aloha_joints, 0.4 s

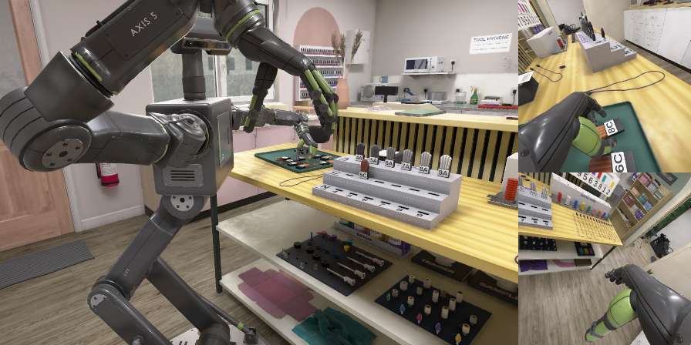R joints 54 108 -7 114 111 -93 20, 288 -422 352, 0 0 -100, 100 0 0, 96, tips 15 -12 123, 21 106 124, 4 106 125, -13 107 122, -28 104 102. L joints 73 76 -85 33 137 -100 -79, 340 593 43, -29 -30 -91, -72 70 0, 27, tips 15 -18 124, 15 -76 125, 6 -43 74, -10 -40 66, -21 -39 59. Torso joints 391. Base. Camera 297 -912 421, -10 95 -28, 99 10 -2
[1.274, 1.321, -1.488, 0.582, 2.384, -1.748, -1.376, 0.28, 0.015, -0.018, 0.124, 0.015, -0.076, 0.125, 0.006, -0.043, 0.074, -0.010, -0.040, 0.066, -0.021, -0.039, 0.059, 0.951, 1.893, -0.130, 1.983, 1.929, -1.616, 0.351, 1.00, 0.015, -0.012, 0.123, 0.021, 0.106, 0.124, 0.004, 0.106, 0.125, -0.013, 0.107, 0.122, -0.028, 0.104, 0.102, 0.391, 0.000, 0.000, 0.000]

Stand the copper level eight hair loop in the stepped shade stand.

[1.218, 1.293, -1.484, 0.553, 2.414, -1.726, -1.397, 0.28, 0.015, -0.018, 0.124, 0.015, -0.076, 0.125, 0.006, -0.043, 0.074, -0.010, -0.040, 0.066, -0.021, -0.039, 0.059, 0.951, 1.893, -0.130, 1.983, 1.929, -1.616, 0.351, 1.00, 0.015, -0.012, 0.123, 0.021, 0.106, 0.124, 0.004, 0.106, 0.125, -0.013, 0.107, 0.122, -0.028, 0.104, 0.102, 0.391, 0.000, 0.000, 0.000]
